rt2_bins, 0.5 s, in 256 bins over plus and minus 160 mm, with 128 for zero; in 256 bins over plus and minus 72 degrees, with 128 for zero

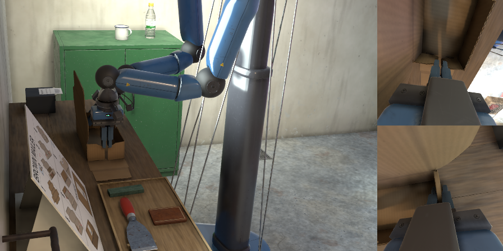R 444 -199 38, 60 -15 -78, -16 -98 6, 14. L 470 80 65, 0 -6 -100, -99 15 -1, 8. Base. Camera 943 1462 708, -45 -81 -37, -88 47 6

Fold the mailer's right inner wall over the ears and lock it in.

0 128 128 115 128 128 128 228 128 128 128 128 128 128 231 128 128 128
